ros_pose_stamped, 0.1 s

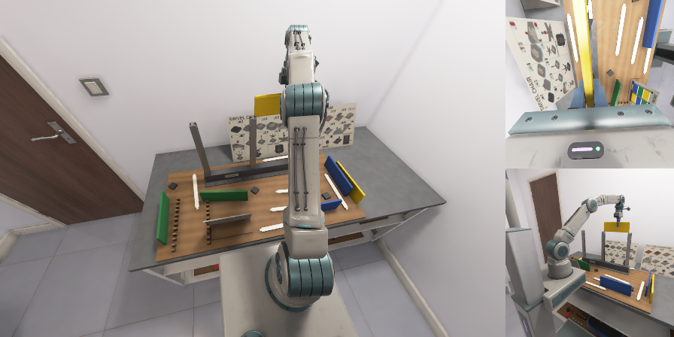R 672 -157 486, -1 0 -100, -100 0 1, 12. Base. Head -11 49. Camera 0 135 855, 64 -13 -76, -20 -98 0
pose: {position: {x: 0.6720, y: -0.1566, z: 0.4857}, orientation: {x: 0.708, y: -0.706, z: -0.003, w: 0.004}}
gripper: {position: 0.0117}
base: {forward: 0.0000, left: 0.0000, turn_left: 0.000}
head: {pan: -0.199, tilt: 0.859}

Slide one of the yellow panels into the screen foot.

pose: {position: {x: 0.6715, y: -0.1565, z: 0.4751}, orientation: {x: 0.708, y: -0.706, z: -0.003, w: 0.003}}
gripper: {position: 0.0000}
base: {forward: -0.0001, left: 0.0000, turn_left: 0.000}
head: {pan: -0.197, tilt: 0.859}
